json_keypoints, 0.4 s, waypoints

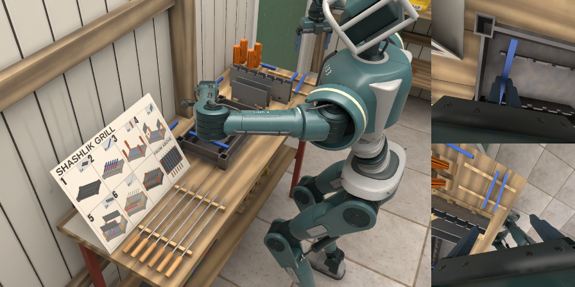R 309 -360 223, 0 0 -100, -76 -65 0, 110. L 465 172 60, 0 0 -100, 1 -100 0, 11. Base. Camera -136 1127 1041, 38 -64 -67, -86 -52 0
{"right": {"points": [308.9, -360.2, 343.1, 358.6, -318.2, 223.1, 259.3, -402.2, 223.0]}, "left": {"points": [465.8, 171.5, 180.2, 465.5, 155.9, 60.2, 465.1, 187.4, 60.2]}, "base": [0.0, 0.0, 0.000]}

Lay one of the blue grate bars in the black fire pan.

{"right": {"points": [309.4, -360.2, 343.2, 359.1, -318.2, 223.2, 259.9, -402.2, 223.1]}, "left": {"points": [465.6, 171.5, 178.2, 465.7, 142.9, 58.2, 465.0, 200.4, 58.3]}, "base": [-0.5, 0.1, 0.000]}
